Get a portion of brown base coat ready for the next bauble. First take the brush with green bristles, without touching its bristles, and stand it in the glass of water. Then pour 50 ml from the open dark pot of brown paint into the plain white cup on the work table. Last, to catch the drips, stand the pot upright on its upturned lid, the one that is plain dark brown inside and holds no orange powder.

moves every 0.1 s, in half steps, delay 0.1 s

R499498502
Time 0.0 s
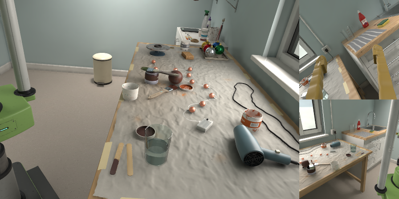C529 R430560322595508470469534411096e339457428

R506498505496498502500
R518498513489494506500
R538502523478488513500
R559504533469480518497
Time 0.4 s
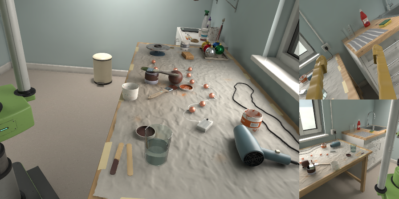C529 R433561323596509472471528408096e339457428

R574504540460474521500
R578504547455470524500
R577506551452470522500
R577506551450468520497
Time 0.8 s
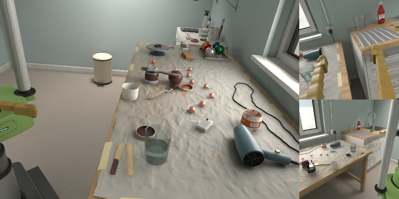C529 R449562332597519487487495401093e340457429

R576506553452466519500
R573504556451464516500
R570506556451464513500
R568506556451462513497
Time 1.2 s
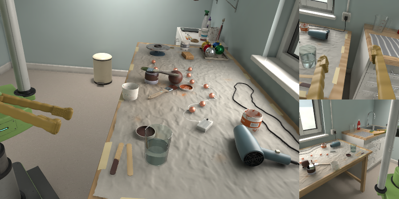C529 R465564343595530502514460409090e342457429

R563504558453462512500
R562506560452460509500
R559506560452460506500
R558506558454460505500
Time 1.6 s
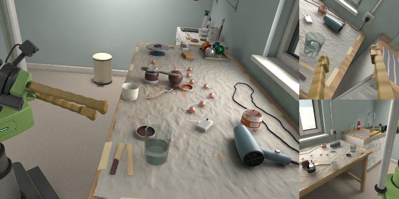C529 R480566355590541515541434437087e344457429

R554504563455458506500
R553504564455458503497
R550506565456458502500
R547506565457458500496
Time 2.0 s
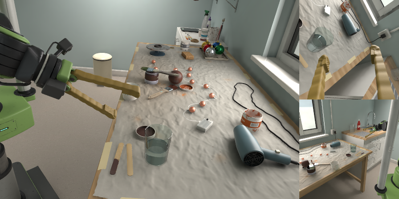C529 R492568368582551526557421477084e348457428

R545506564457456500500
R544504565457454497500
R540504567459454496500
R537504570460454497497
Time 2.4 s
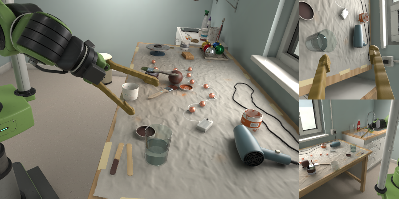C529 R502569381572561533557421522083e353458427

R537506570461454496500
R536506568461454496500
R532506570463452494500
R529504573464452493500
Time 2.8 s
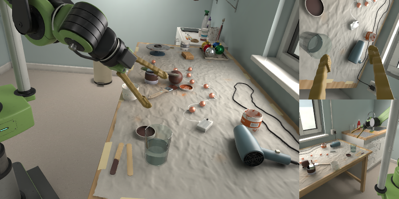C529 R510571396561570537540432562080e357459428

R529504573464452493500
R526504573464450493496
R525506575467450492500
R524506576467450492495
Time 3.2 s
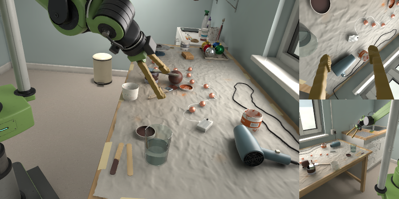C529 R516573411551577538509452587079e362459429

R519504578467448492500
R519504578468448491500
R518506577470448492500
R515506580470448492500
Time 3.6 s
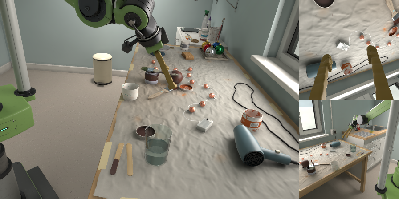C529 R521574427541584536472475593075e367461432

R514504581471448491500
R511504581471448491496
R508504582473446492500
R509506584473446492495
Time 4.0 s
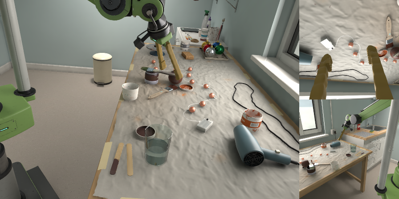C529 R524576444533589530437497578075e372462436

R506506585474446490500
R503504588474446490500
R502504586474446493500
R502506589474446493500
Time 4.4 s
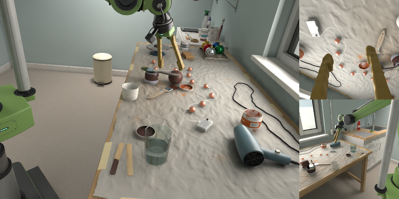C529 R526577462527593524412514545070e376463441

R499506589475446492500
R496504590475446492496
R496504592474444493500
R495506594476444495495
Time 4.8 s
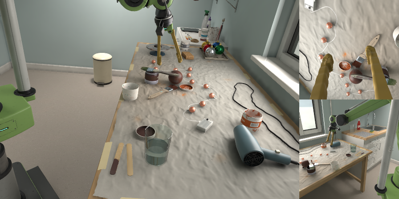C529 R526578481524596515403524502068e380465447

R491506596476444495500
R489504594477446493500
R487504597476446495500
R487506597476444495500
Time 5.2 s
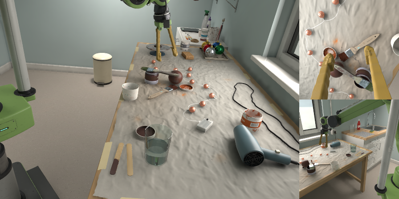C529 R525580501523597507412524459065e384467455

R487508600476444495500
R484508597477446496496
R482514596477448496500
R485520593477450496500
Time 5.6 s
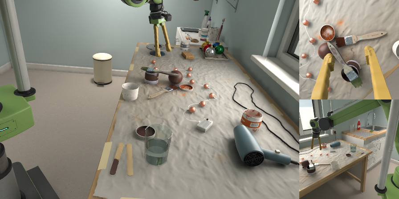C529 R522582522525597498437515423064e387470465

R489528586479454497500
R494540577481460497500
R499546555486470498500
R505542531493482499500
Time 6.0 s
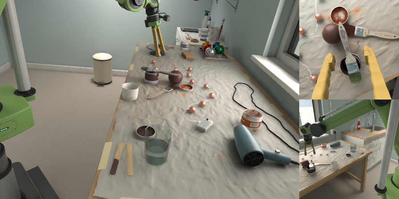C529 R521589539529595491465502406061e391475475

R506530511497492500500
hold
hold
hold
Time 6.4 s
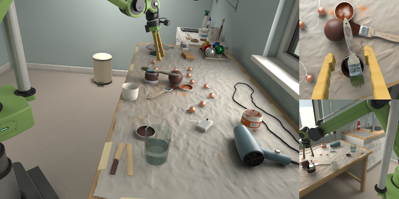C529 R522594541530595491471500404061e394479479

R499500502
hold
hold
R497498503
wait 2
R497500500500500500497
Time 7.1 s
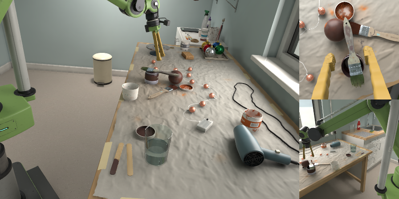C529 R522594541530595491471500404061e394478479

R500508500
R505520497500500500490
R512540495
R518552492500500500494
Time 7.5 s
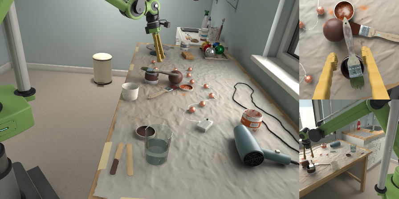C529 R523597541530595491471500404051e395479479

R521558492
R519558493500500500495
R514550496
R510538498
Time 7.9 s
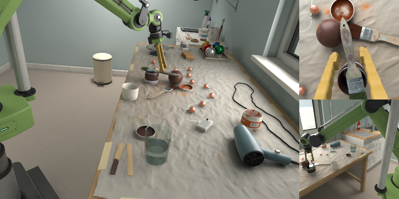C529 R527610539530595491471500404041e401484482

R507526498
R506516500
R502506501
hold
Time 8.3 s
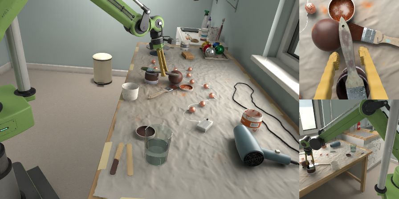C529 R529615538530595491471500404041e405487483

R497498500500500500471
hold
hold
hold
hold
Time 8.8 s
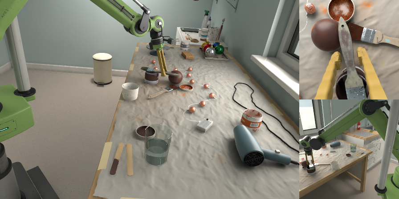C529 R529615538529595491471500404029e405487483

hold
hold
hold
hold
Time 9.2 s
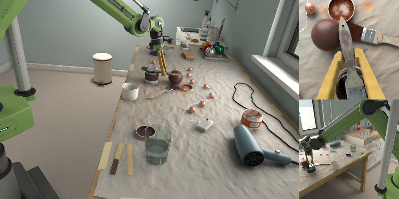C529 R529615538529595491471500404021e405487483

hold
R499486502
R498468496498502499500
R499446483498504496500
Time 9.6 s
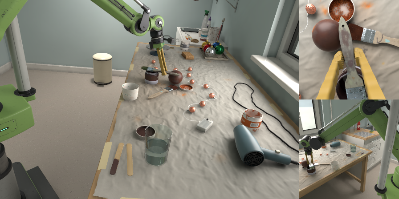C529 R529613538529595491471500404020e404487483

R498432466495508493500
R496428435491514486500
R495434408486518483500
R493446390483520480500
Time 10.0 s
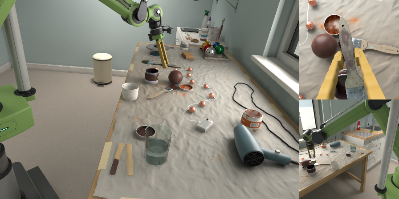C529 R529600527535592484463498407020e398480478

R492456384482522479500
R493462380482524479500
R495464378482524479500
R493466380480522477500
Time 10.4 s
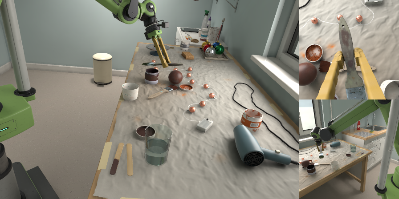C529 R527590502545583468448494415020e389472469

R492464379480520477500
R492466379480520477500
R493468377480520477500
R492470379479520479500
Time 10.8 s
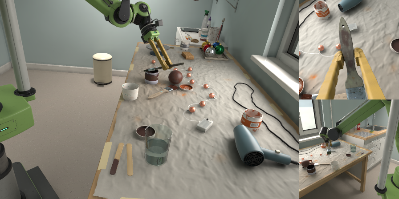C529 R526583476551570451436493424020e383468462

R492470379479520479500
R492470379479518479500
R492472376479516479500
R492474376479516479500
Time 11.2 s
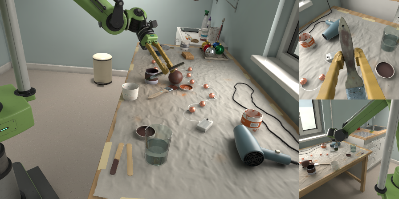C529 R524577449554554435425494434020e380466456

R492476381479516479500
R491478394480514483500
R493482411483510486500
R494486437488508489500
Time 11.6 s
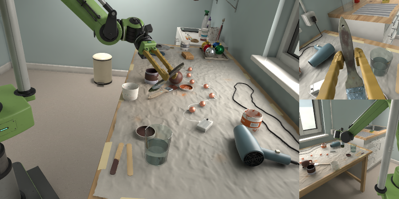C529 R522572425553537424419496442020e381466452

R497490460491506492500
R499494483
hold
hold
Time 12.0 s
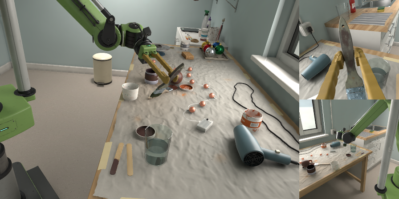C529 R522571417552530420417497445020e383466450

hold
R498498487497500497500
R497494470494502495500
R493490444491504492500
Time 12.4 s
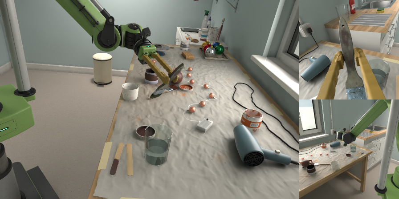C529 R522571415552528420417497445020e383466450

R491486423485508490500
R491484407482508487500
R490484401481508486500
R487486399479508484500
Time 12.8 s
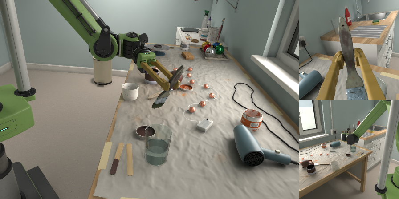C529 R520568398550515415414498449020e387467446

R488496404481508486500
R490522435488506492500
R492546469
R497558495
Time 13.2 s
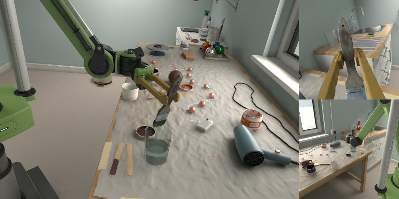C529 R518571381547502412412500453020e395471441

R497562503
R496562507504500501500
R498562506
R496560505504500501500
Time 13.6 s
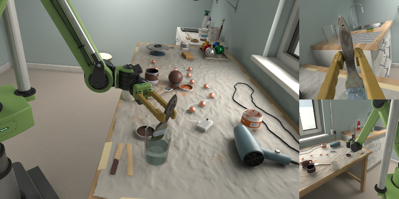C529 R518584381547502412412500453020e406478441

R498554506503502503500
R496544505503502503500
R497534503
R499524502
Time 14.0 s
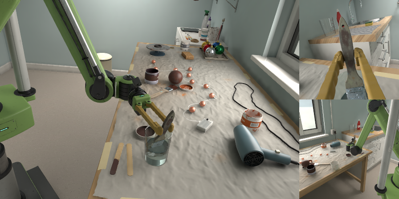C529 R518596381547504412412500453020e414484441

R499514502502500501500
hold
R497500503500500500522
hold
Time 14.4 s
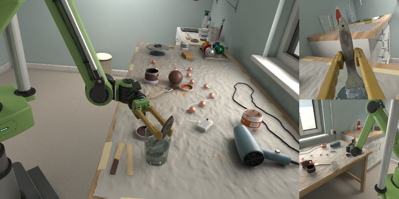C529 R517598381547505412412500453020e417486441

hold
R499496502
hold
hold
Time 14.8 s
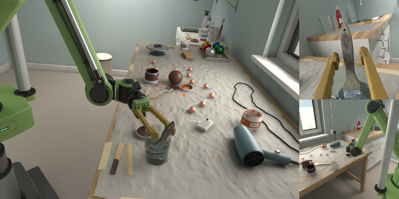C529 R517598381547505412412500453043e417487441

hold
hold
hold
hold
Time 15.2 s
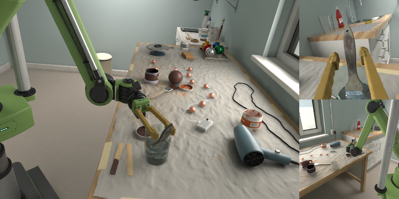C529 R517598381547505412412500453043e417486441

hold
R499496502
hold
hold
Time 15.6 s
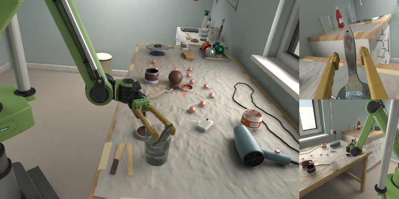C529 R517598381547505412412500453043e417486441

hold
R495492512
R486486525500500500505
R476476543
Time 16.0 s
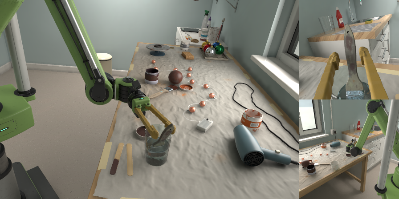C529 R517597383547505412412500453043e416486442

R470468559501500498509
R470462577508500494500
R475462590517500486503
R492472588531500474500
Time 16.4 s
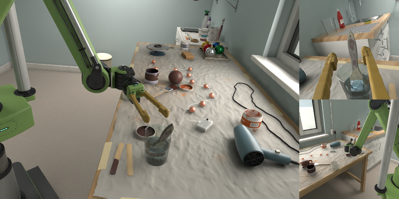C529 R511591396547507412412505453053e409480447

R510482580542500465500
R522490572548502460500
R525492569552504458505
R526496568555506458500
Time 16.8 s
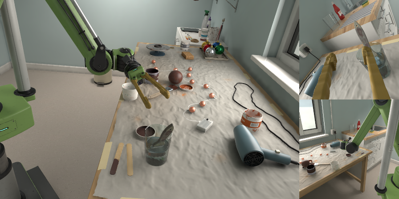C529 R514588413550522416417541462056e397474453

R524496566555508458503
R522498567555512461500
R520498568557514462500
R517498568556516464500
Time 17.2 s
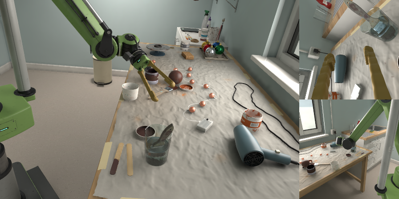C529 R519587427553539425434574492062e390470454

R514496566557518465504
R514498566557520468500
R510498565557522468503
R510502567558524471500
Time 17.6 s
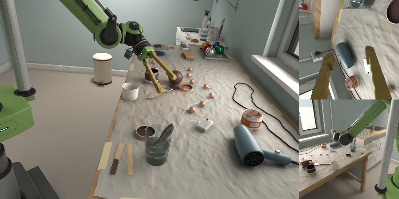C529 R522587441555554436457584534067e384467454

R507500565556526472500
R504500565558528473500
R504500565558530476504
R502500565558532479500
